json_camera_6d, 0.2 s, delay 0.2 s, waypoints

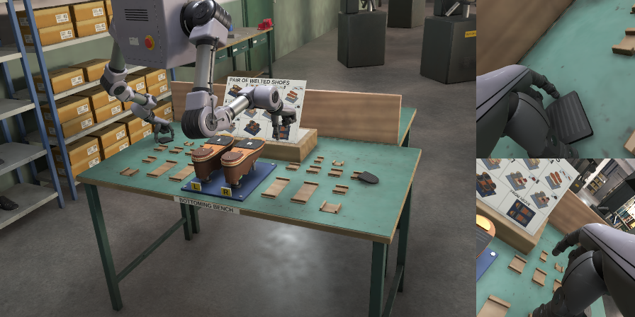R 175 -109 1761, 18 85 50, 50 -52 70, 55, tips 15 -1 124, 25 94 125, 5 43 74, -11 40 66, -27 38 59. L -393 -108 2406, 8 91 40, -74 33 -58, 52, tips 16 0 124, 25 -92 126, 5 -43 74, -11 -40 66, -27 -37 60. Base. Camera 837, -7 -91 -40
{"right": {"position": [0.175, -0.109, 1.761], "rotation": [-0.849, -0.122, 0.514, 0.497, -0.515, 0.698], "gripper": 0.055, "thumb": [0.015, -0.001, 0.124], "index": [0.025, 0.094, 0.125], "middle": [0.005, 0.043, 0.074], "ring": [-0.011, 0.040, 0.066], "little": [-0.027, 0.038, 0.059]}, "left": {"position": [-0.393, -0.108, 2.406], "rotation": [0.663, 0.251, -0.705, -0.744, 0.326, -0.583], "gripper": 0.052, "thumb": [0.016, 0.000, 0.124], "index": [0.025, -0.092, 0.126], "middle": [0.005, -0.043, 0.074], "ring": [-0.011, -0.040, 0.066], "little": [-0.027, -0.037, 0.060]}, "base": [0.000, 0.000, 0.000]}

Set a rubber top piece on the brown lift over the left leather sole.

{"right": {"position": [0.175, -0.108, 1.761], "rotation": [-0.849, -0.121, 0.514, 0.497, -0.515, 0.699], "gripper": 0.056, "thumb": [0.015, -0.002, 0.124], "index": [0.025, 0.095, 0.125], "middle": [0.005, 0.043, 0.073], "ring": [-0.011, 0.040, 0.066], "little": [-0.027, 0.037, 0.059]}, "left": {"position": [-0.393, -0.106, 2.405], "rotation": [0.661, 0.251, -0.707, -0.745, 0.328, -0.580], "gripper": 0.034, "thumb": [0.015, -0.008, 0.124], "index": [0.023, -0.085, 0.126], "middle": [0.005, -0.043, 0.074], "ring": [-0.012, -0.040, 0.066], "little": [-0.027, -0.038, 0.060]}, "base": [0.000, 0.000, 0.000]}
